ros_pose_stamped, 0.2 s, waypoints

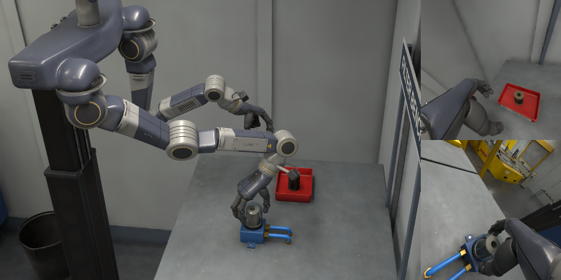R 489 -61 939, 0 0 -100, -82 -58 0, 67, tips 15 6 125, 24 88 125, 6 88 125, -10 42 59, -21 40 55. L 471 230 1036, 28 -23 -93, -63 -78 0, 65, tips 15 -7 125, 24 -86 126, 6 -87 126, -10 -41 65, -22 -39 60. Base. Camera 700 -1375 2014, -21 83 -52, 98 21 -5
right_pose: {position: {x: 0.4889, y: -0.0610, z: 0.9394}, orientation: {x: -0.887, y: 0.461, z: 0.000, w: 0.001}}
right_gripper: {position: 0.0673}
right_thumb: {thumb_x: 0.0148, thumb_y: 0.0057, thumb_z: 0.1246}
right_index: {index_x: 0.0239, index_y: 0.0877, index_z: 0.1254}
right_middle: {middle_x: 0.0062, middle_y: 0.0884, middle_z: 0.1252}
right_ring: {ring_x: -0.0097, ring_y: 0.0419, ring_z: 0.0594}
right_little: {little_x: -0.0213, little_y: 0.0400, little_z: 0.0549}
left_pose: {position: {x: 0.4708, y: 0.2302, z: 1.0355}, orientation: {x: 0.926, y: -0.329, z: 0.174, w: 0.063}}
left_gripper: {position: 0.0648}
left_thumb: {thumb_x: 0.0150, thumb_y: -0.0067, thumb_z: 0.1246}
left_index: {index_x: 0.0237, index_y: -0.0864, index_z: 0.1255}
left_middle: {middle_x: 0.0059, middle_y: -0.0867, middle_z: 0.1256}
left_ring: {ring_x: -0.0100, ring_y: -0.0406, ring_z: 0.0655}
left_little: {little_x: -0.0217, little_y: -0.0388, little_z: 0.0596}
base: {forward: 0.0000, left: 0.0000, turn_left: 0.000}

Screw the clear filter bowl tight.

right_pose: {position: {x: 0.4882, y: -0.0608, z: 0.9397}, orientation: {x: -0.929, y: 0.370, z: 0.000, w: 0.000}}
right_gripper: {position: 0.0660}
right_thumb: {thumb_x: 0.0149, thumb_y: 0.0056, thumb_z: 0.1246}
right_index: {index_x: 0.0238, index_y: 0.0884, index_z: 0.1254}
right_middle: {middle_x: 0.0062, middle_y: 0.0876, middle_z: 0.1255}
right_ring: {ring_x: -0.0102, ring_y: 0.0418, ring_z: 0.0630}
right_little: {little_x: -0.0207, little_y: 0.0390, little_z: 0.0591}
left_pose: {position: {x: 0.4708, y: 0.2303, z: 1.0356}, orientation: {x: 0.926, y: -0.329, z: 0.174, w: 0.063}}
left_gripper: {position: 0.0654}
left_thumb: {thumb_x: 0.0151, thumb_y: -0.0063, thumb_z: 0.1246}
left_index: {index_x: 0.0237, index_y: -0.0866, index_z: 0.1255}
left_middle: {middle_x: 0.0059, middle_y: -0.0870, middle_z: 0.1256}
left_ring: {ring_x: -0.0101, ring_y: -0.0407, ring_z: 0.0655}
left_little: {little_x: -0.0214, little_y: -0.0388, little_z: 0.0597}
base: {forward: 0.0000, left: 0.0001, turn_left: 0.001}
